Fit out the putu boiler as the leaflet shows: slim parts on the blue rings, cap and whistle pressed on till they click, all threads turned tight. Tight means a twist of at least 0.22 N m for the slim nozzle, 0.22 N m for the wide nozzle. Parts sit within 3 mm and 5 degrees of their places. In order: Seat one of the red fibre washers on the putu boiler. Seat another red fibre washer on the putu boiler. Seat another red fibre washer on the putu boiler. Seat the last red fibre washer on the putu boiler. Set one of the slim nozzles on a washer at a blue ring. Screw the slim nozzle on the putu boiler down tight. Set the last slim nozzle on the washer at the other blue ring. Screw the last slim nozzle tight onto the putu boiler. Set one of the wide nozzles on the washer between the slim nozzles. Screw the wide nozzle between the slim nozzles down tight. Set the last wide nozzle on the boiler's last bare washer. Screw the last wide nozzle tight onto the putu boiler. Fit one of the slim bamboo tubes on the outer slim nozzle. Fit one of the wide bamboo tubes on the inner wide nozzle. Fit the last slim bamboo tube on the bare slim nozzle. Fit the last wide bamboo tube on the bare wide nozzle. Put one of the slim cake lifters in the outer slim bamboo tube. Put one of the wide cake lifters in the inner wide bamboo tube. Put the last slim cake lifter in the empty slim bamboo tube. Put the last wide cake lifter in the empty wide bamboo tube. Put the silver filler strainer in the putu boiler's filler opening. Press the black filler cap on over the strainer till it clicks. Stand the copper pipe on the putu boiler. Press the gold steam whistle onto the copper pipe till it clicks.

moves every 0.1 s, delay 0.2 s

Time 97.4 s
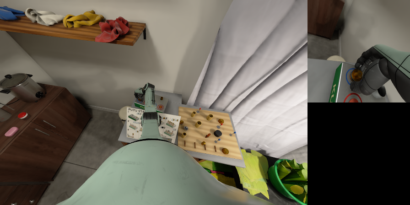C554 R466711418500600500426500568045t520524649i531587650m508588650r487549579e503635318

hold
hold
R502503501
R501504501
R501502501
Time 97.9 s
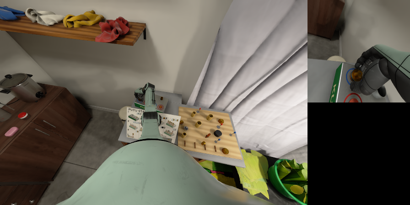C554 R466711418499600500427500568045t520524649i531587650m508588650r487549579e503635318

R501501501
hold
hold
R501502500500501500500t500504500i499497500m500496499
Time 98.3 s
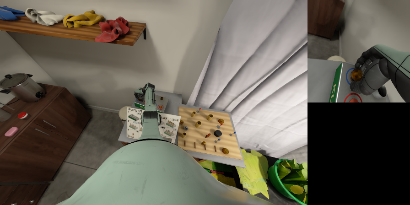C554 R466711418499600500427500568045t520524649i531587650m508588650r487549579e503634319

Rt500505500i499495500m500494499
R501501500500501500500m500494500
R502500501500502500500t500504500i500496500m500495500
R502501501500502500500t500504500i500496500m500495500
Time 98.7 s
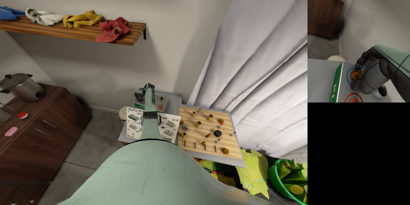C554 R466711418499600500428500569036t520528649i530583650m508583650r487549579e503635318

R501502500500503500500i500501500m499500500
R501502500500506500500t500504499i500499500m499497499
R502501500500509500500t501510498i499496499m499495498r500500497
R501501500500516500500t501515496i499492498m500491497
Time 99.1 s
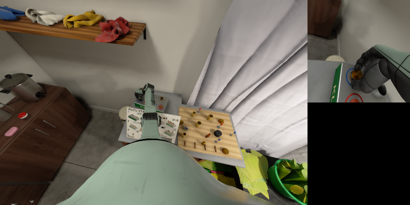C554 R466711418500600500431500572034t520530649i531582650m508583650r487549579e502636317

R501502501500523500500t501514497r500500496
R501501500500526500500t501514496i499492498m500491497r500500497
R501501500500526500500r500500497
R501501501500526500500r500500497
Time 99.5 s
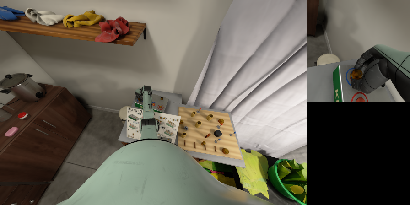C553 R466711418499600500458500591031t520531648i531581650m508582650r487549575e499643309

R501501500500526499500r500500497
R501501500500525499500t501515497r500501497
R501501500500525500500r500501497
R501501500500526500500
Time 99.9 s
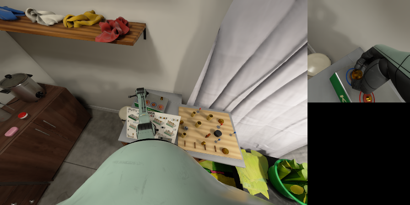C554 R466712419500600500492500600031t520531648i531581649m508581650r487549572e496646305

R501501500500527499500r500501497
R500501500500527499500
R501501500500526500500
R501501500500525500500r499502499
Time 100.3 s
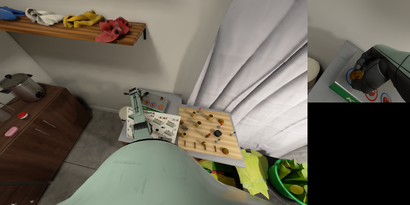C553 R466712419500600501537500593031t519531648i530581649m508581650r487550568e489643307

R501501500499525500500
R501501500499521500500
hold
hold
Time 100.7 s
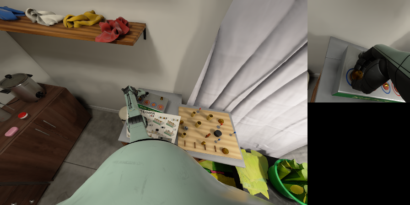C553 R466712419499600501565500576031t519530648i530580649m508581650r486552567e484637313

R502501499499501500500
Rt504516497
R501501499500500500500
hold
